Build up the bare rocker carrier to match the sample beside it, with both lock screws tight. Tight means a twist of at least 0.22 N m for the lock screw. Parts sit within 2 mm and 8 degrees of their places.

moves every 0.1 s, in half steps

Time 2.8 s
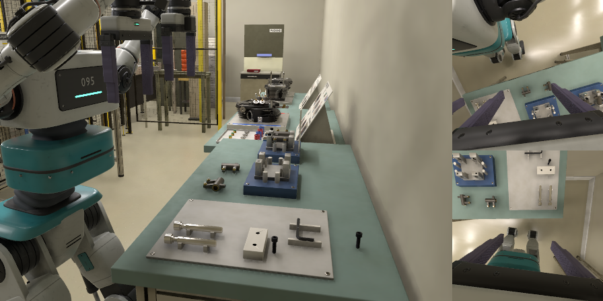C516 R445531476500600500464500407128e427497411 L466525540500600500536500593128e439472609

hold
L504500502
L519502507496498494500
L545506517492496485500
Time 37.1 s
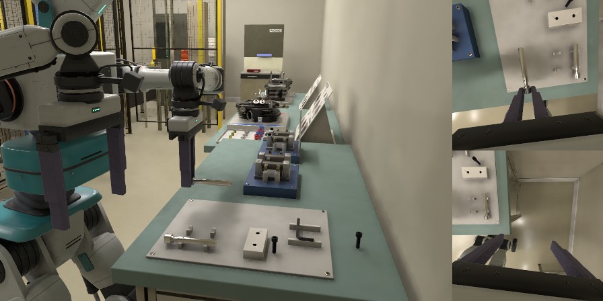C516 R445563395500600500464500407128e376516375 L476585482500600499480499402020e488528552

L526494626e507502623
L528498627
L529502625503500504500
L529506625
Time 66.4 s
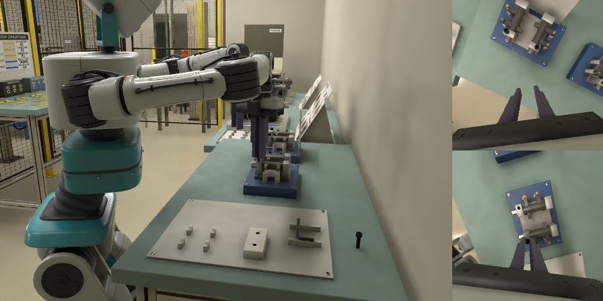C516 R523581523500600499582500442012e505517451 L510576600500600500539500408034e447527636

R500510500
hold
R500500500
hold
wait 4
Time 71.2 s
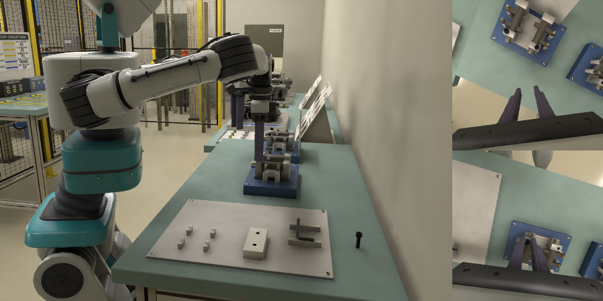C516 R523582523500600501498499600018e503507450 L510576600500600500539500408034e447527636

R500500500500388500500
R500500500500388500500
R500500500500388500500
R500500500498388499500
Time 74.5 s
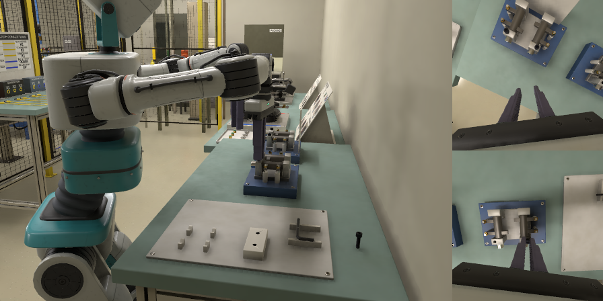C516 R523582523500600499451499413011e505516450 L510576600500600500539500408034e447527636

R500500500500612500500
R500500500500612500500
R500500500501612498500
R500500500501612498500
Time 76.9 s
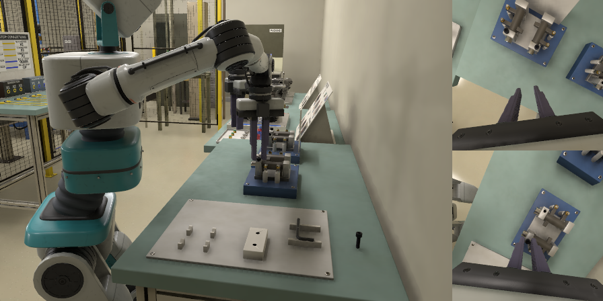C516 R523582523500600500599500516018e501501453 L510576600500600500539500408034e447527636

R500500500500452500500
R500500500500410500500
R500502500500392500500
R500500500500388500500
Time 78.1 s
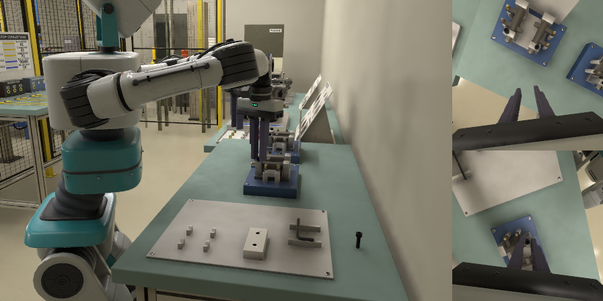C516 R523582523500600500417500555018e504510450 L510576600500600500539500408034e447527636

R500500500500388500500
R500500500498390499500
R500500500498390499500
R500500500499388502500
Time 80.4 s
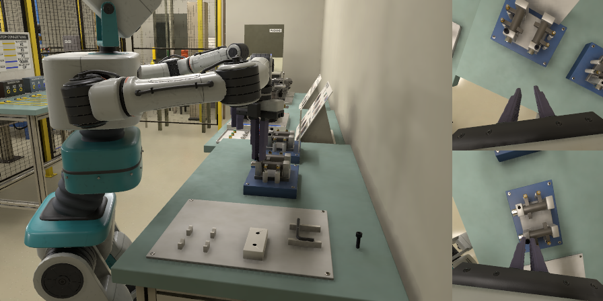C516 R523582523500600500577500436012e505519450 L510576600500600500539500408034e447527636

R500500500500610500500e498488499
R500500500500612500500
R500500500500612500500
R500500500501612498500
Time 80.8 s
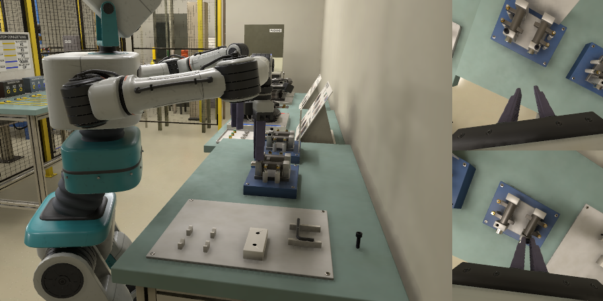C516 R523582523500600500503500400011e505517450 L510576600500600500539500408034e447527636

R500502500501612498500
R500502500502612501500
R500502500502612501500
R500502500500612500500e496484498
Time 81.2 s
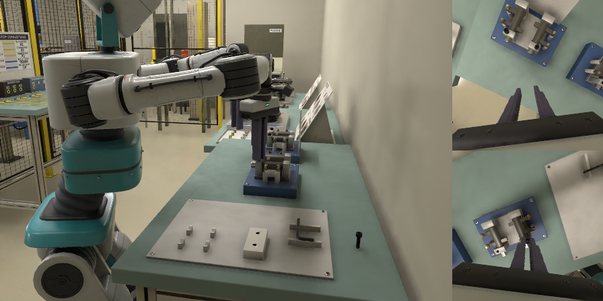C516 R523582523500600500434500425011e505516450 L510576600500600500539500408034e447527636

R500502500500612500500
R500502500500612500500
R500502500500612500500
R498502499501612498500
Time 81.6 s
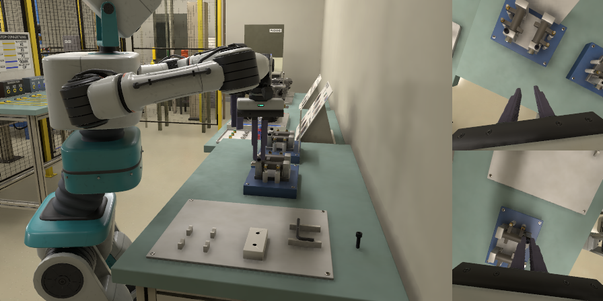C516 R523582523500600500401500512011e504513450 L510576600500600500539500408034e447527636

R498502499501612498500
R498502499500612500500
R498502499500612500500
R498502499502612501500e496482503
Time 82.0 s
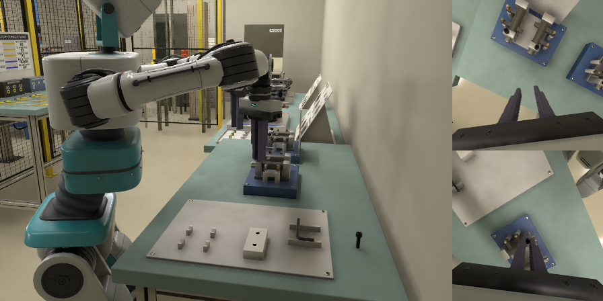C516 R523582523501600500444501583011e504510450 L510576600500600500539500408034e447527636

R498502499502612501500
R498502499500612500500
R498502499500612500500
R498502499500612500500
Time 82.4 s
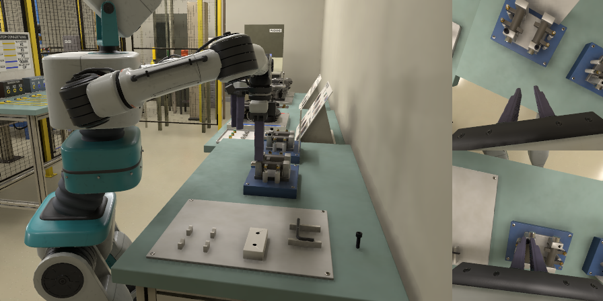C516 R523583523501600500526500596011e503506451 L510576600500600500539500408034e447527636

R498502499500612500500
R498502499502612501500
R497502501502612501500e492478507
R497502501500604500510
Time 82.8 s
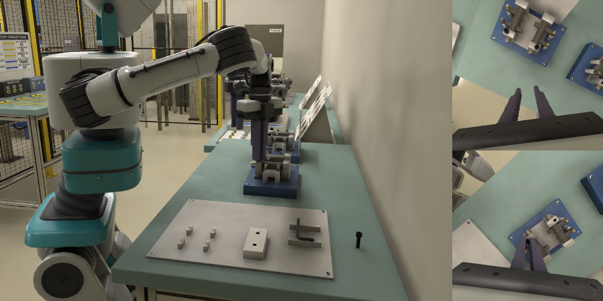C516 R523583523501600500585499552011e501502452 L510576600500600500539500408034e447527636

R499502502500564500507
R500502500500522500500
hold
hold
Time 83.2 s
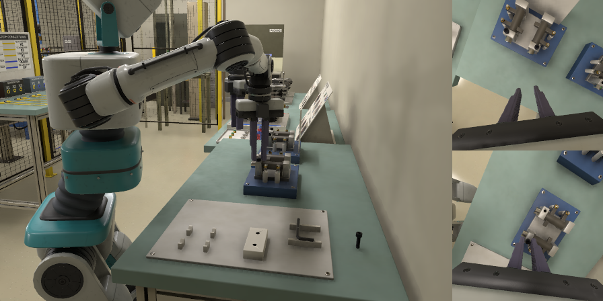C516 R523583522501600500599499515018e501501453 L510576600500600500539500408034e447527636

R499498502
R499498502500492500500
R500498500500452500500
R500500500499410502500
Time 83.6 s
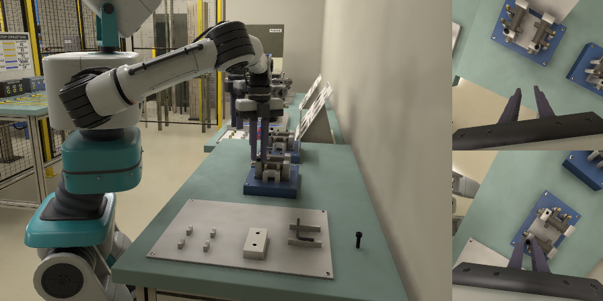C516 R523583523501600500595499531018e501502452 L510576600500600500539500408034e447527636

R500502500499392502500
R502500501500388500500
R502500501500388500500
R501500498500388500500
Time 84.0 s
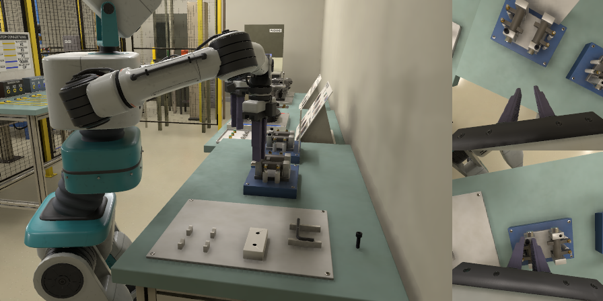C516 R523583523500600500540500592018e503506451 L510576600500600500539500408034e447527636

R501500498500388500500
R500500500500388500500
R499500502500388500500
R500500500498388499500
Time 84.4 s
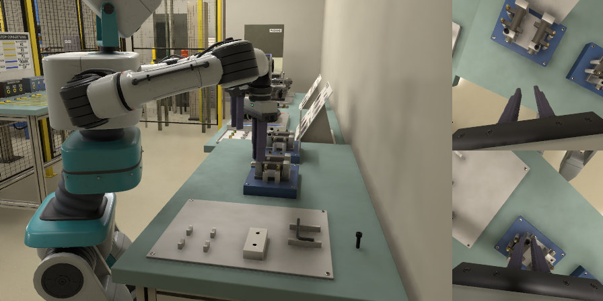C516 R523583523500600500457500590018e504510450 L510576600500600500539500408034e447527636

R500500500500388500500e502504501
R500500500500390500500
R500500500500390500500
R500502500500388500500
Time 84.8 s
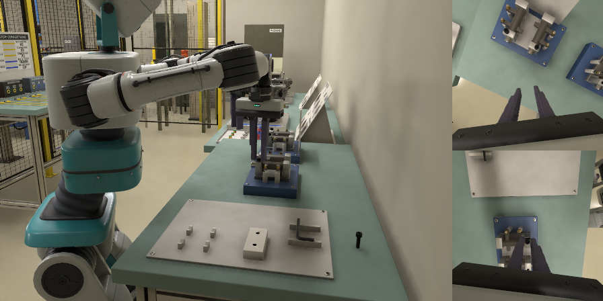C516 R523583523500600500404500527018e504512450 L510576600500600500539500408034e447527636

R500500500500388500500
R500500500498388499500
R500500500498388499500
R500500500499388502500
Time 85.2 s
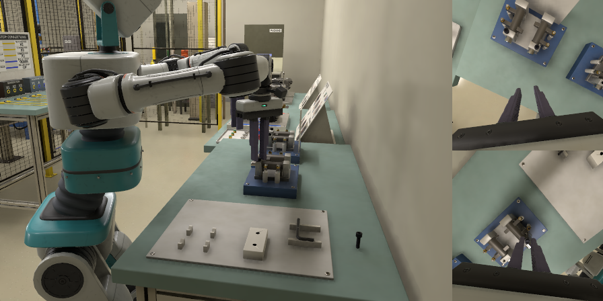C516 R523583523501600500417501444018e505515450 L510576600500600500539500408034e447527636

R500500500499388502500
R500500500498388499500
R500500500498388499500
R500500500499388502500
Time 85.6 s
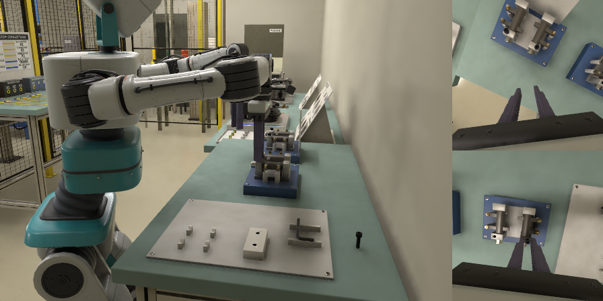C516 R523583523500600500488500401018e505517450 L510576600500600500539500408034e447527636

R500500500499388502500
R500500500500388500500
R500500500500388500500e500500500
R500502500498396499482
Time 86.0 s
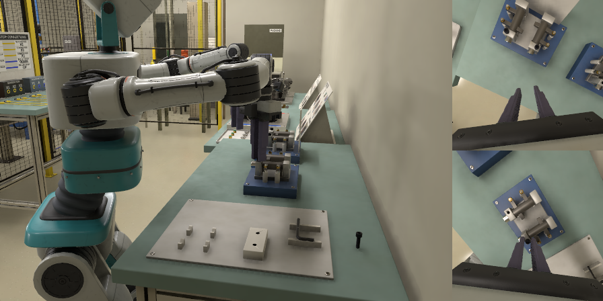C516 R523583523500600500568500426018e505519450 L510576600500600500539500408034e447527636

R500500500498436499500
R500500500500478500500
R500500500
hold
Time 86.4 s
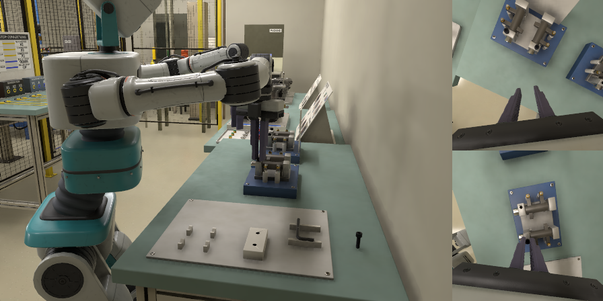C516 R523583523500600500586500449012e505519450 L510576600500600500539500408034e447527636

hold
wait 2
R500500500500548500500
R500500500500596500500
R500502500500610500500
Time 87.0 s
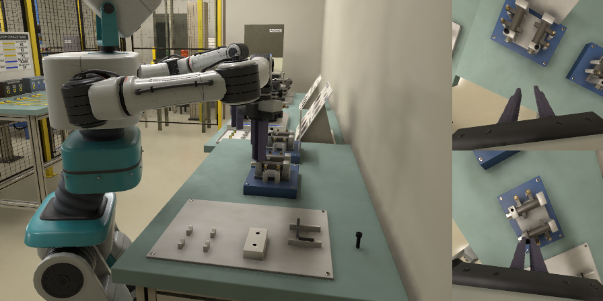C516 R523583523500600500570500428011e505518450 L510576600500600500539500408034e447527636

R500502500500612500500
R500502500500612500500
R500502500500612500500e498490499
R500502500500612500500
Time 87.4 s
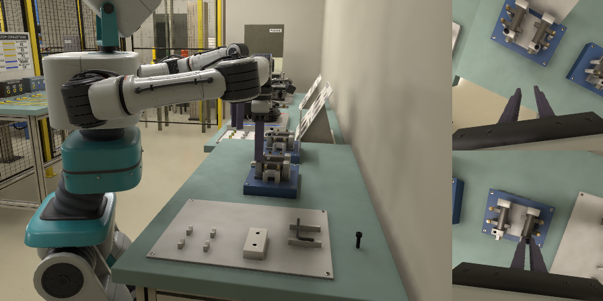C516 R523583523500600499481499402011e505517450 L510576600500600500539500408034e447527636

R500502500500612500500
R500502500501612498500
R500502500501612498500
R500502500500612500500e496484498
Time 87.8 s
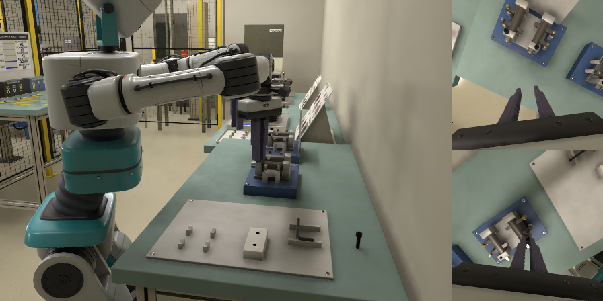C516 R523583523500600500413500450011e505515450 L510576600500600500539500408034e447527636

R500502500502612501500
R498502499500612500500
R498502499500612500500
R498502499500612500500
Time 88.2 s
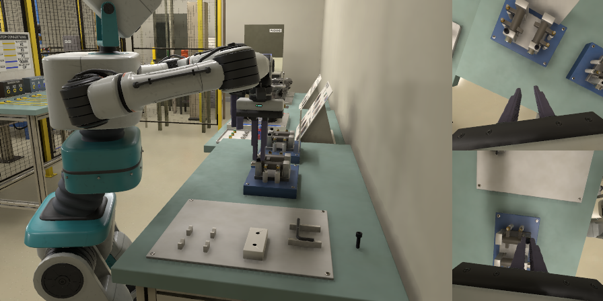C516 R523583523500600500403500523011e504512450 L510576600500600500539500408034e447527636

R498502499500612500500
R498502499500612500500
R498502499500612500500
R498502499500612500500
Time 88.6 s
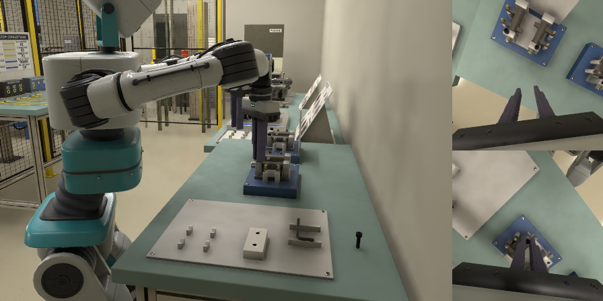C516 R523583523500600500454500589011e504510450 L510576600500600500539500408034e447527636

R498502499500612500500e496482505
R498502499500612500500
R498502499500612500500
R498502499500612500500
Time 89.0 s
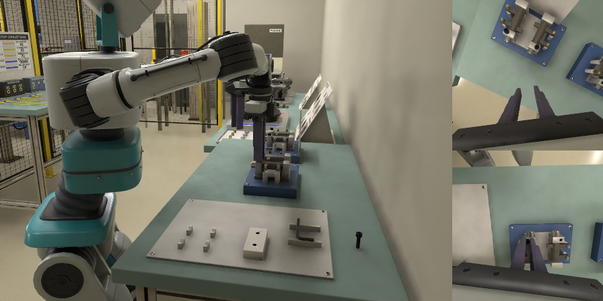C516 R523583523501600500537500593011e503506451 L510576600500600500539500408034e447527636

R498502499500612500500
R500502500500612500500
R500502500500604500510e492478507
R500502500500564500507
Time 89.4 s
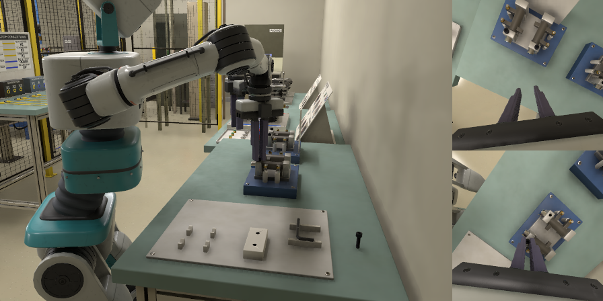C516 R523583523501600500594500534011e501502452 L510576600500600500539500408034e447527636

R500502500500522500500
hold
hold
hold
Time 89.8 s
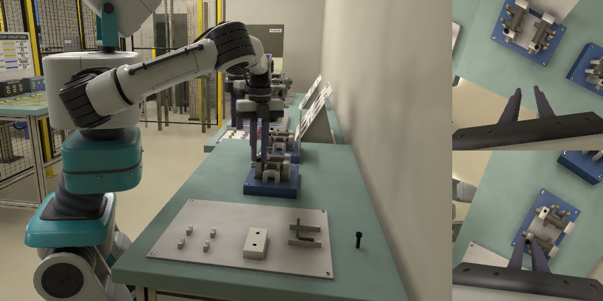C516 R523583523500600500599500515018e501501452 L510576600500600500539500408034e447527636

R500498500500492500500
R500500500500454500500
R500500500500412500500
R500500500500392500500
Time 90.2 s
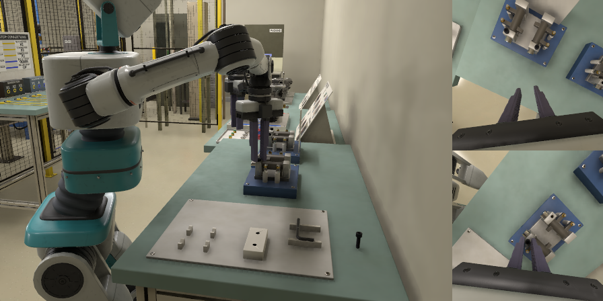C516 R523583523501600500588500548018e502503452 L510576600500600500539500408034e447527636

R500500500500390500500
R500500500500390500500
R500500500500390500500
R499500502500390500500
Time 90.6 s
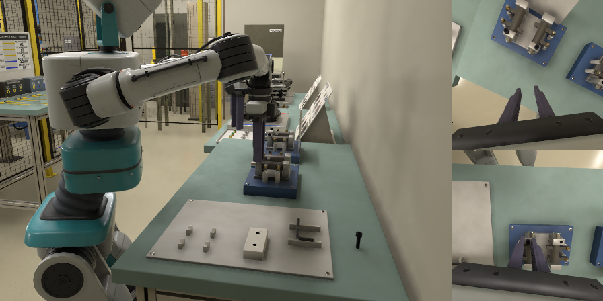C516 R523583523500600501522499598018e503508450 L510576600500600500539500408034e447527636

R502500501498390499500
R500500500500390500500
R500500500500390500500
R500500500500390500500
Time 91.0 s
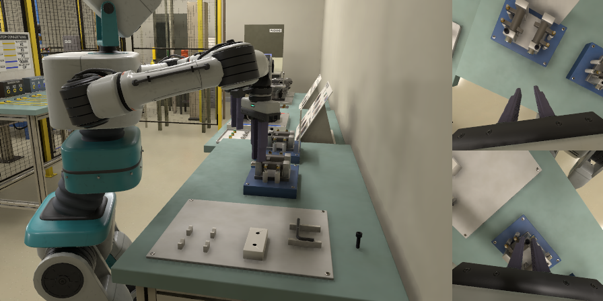C516 R523583523500600501450500587018e504511450 L510576600500600500539500408034e447527636

R500500500500390500500e502506501
R500500500500390500500
R500500500500390500500
R500502500500390500500
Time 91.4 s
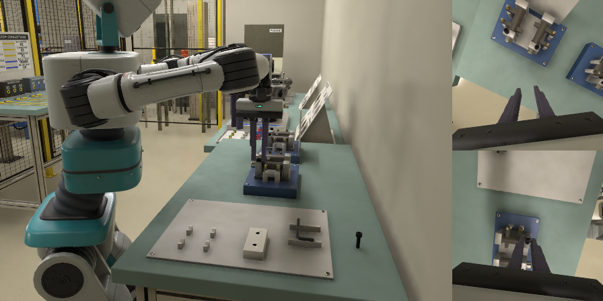C516 R523583523500600501400500510018e504513450 L510576600500600500539500408034e447527636

R500500500500398500482
R500500500498438499500
R500500500498478499500
hold
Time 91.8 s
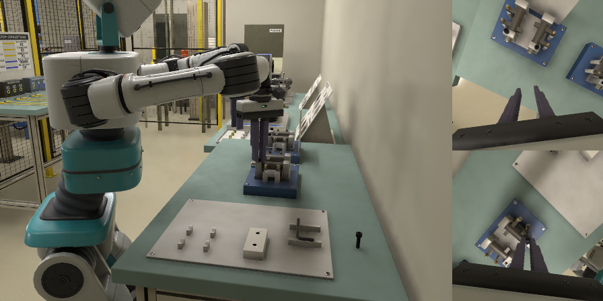C516 R523583523500600500408500461012e505515450 L510576600500600500539500408034e447527636

hold
hold
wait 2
R500500500500548500500
R500500500500594500500
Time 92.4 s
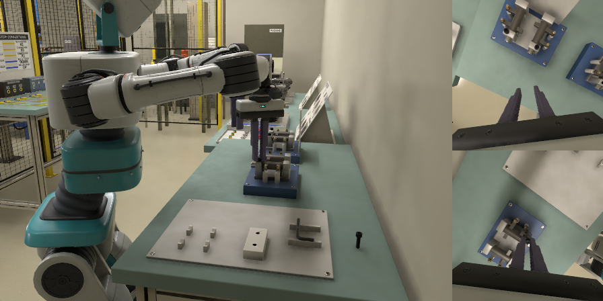C516 R523583523500600500401500486012e505514450 L510576600500600500539500408034e447527636

R498500499500608500500
R498500499500610500500e496486498
R498500499500610500500
R498500499500610500500
